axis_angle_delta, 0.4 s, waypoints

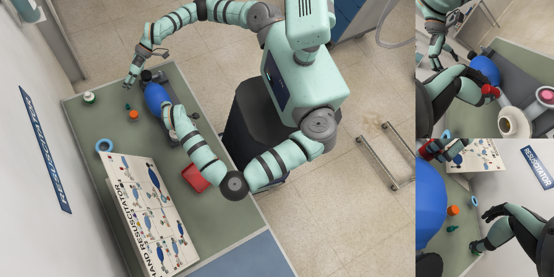R 584 -224 137, 43 2 -90, 56 78 28, 57, tips 12 5 104, 20 74 105, 5 74 105. L 478 -56 101, 0 2 -100, -16 99 1, 17, tips 13 -25 104, 20 -55 105, 4 -55 105. Base. Camera 575 465 1156, -19 -34 -92, -95 30 8

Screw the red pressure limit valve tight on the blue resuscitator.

right position: 0.0 0.0 0.0; gripper: 5.7; thumb: 0.0 0.0 0.0; index: 0.0 0.0 0.0; middle: 0.0 0.0 0.0
left position: 0.0 -0.1 0.0; rotation: -0.01 0.01 -1.00 48.8; gripper: 0.3; thumb: 0.0 -1.8 -0.6; index: -0.1 0.8 -0.3; middle: 0.0 0.9 -0.4
base: 0.0 0.0 0.0
